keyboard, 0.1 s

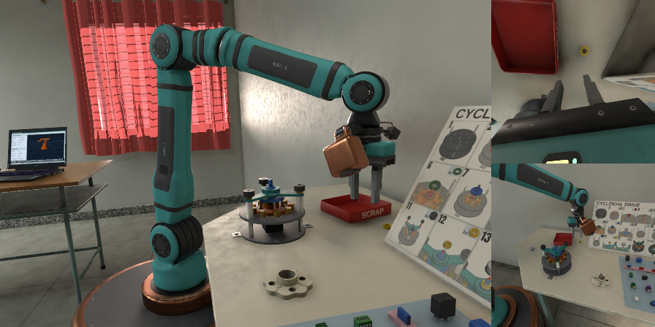R 254 202 675, -1 100 0, 64 1 -77, 39. Camera 282, -1 17 99, 100 6 0

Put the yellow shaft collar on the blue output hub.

> d8 f7 q3
